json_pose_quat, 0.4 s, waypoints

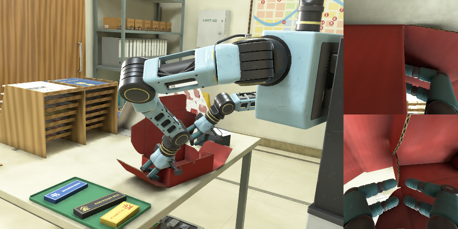R 517 -99 81, 52 27 -81, -12 96 24, 13, tips 19 -14 108, 19 16 110, -19 13 108, -19 -12 107. L 481 129 10, 48 -2 -88, 5 100 0, 0, tips 19 5 107, 19 -7 107, -19 -6 106, -19 6 107. Base. Camera -336 911 516, 67 -70 -23, -72 -70 5
{"right": {"position": [0.517, -0.099, 0.081], "rotation": [0.280, -0.026, 0.951, 0.132], "gripper": 0.013, "thumb": [0.019, -0.014, 0.108], "index": [0.019, 0.016, 0.110], "middle": [-0.019, 0.013, 0.108], "ring": [-0.019, -0.012, 0.107]}, "left": {"position": [0.481, 0.129, 0.010], "rotation": [0.249, 0.022, 0.968, -0.006], "gripper": 0.000, "thumb": [0.019, 0.005, 0.107], "index": [0.019, -0.007, 0.107], "middle": [-0.019, -0.006, 0.106], "ring": [-0.019, 0.006, 0.107]}, "base": [0.000, 0.000, 0.000]}

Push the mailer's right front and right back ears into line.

{"right": {"position": [0.470, -0.124, 0.098], "rotation": [0.063, 0.008, 0.995, 0.074], "gripper": 0.025, "thumb": [0.019, -0.021, 0.109], "index": [0.019, 0.021, 0.109], "middle": [-0.019, 0.021, 0.110], "ring": [-0.019, -0.021, 0.109]}, "left": {"position": [0.482, 0.130, 0.003], "rotation": [0.252, 0.022, 0.968, -0.005], "thumb": [0.019, -0.004, 0.099], "index": [0.019, 0.008, 0.095], "middle": [-0.019, 0.009, 0.093], "ring": [-0.019, -0.009, 0.093]}}
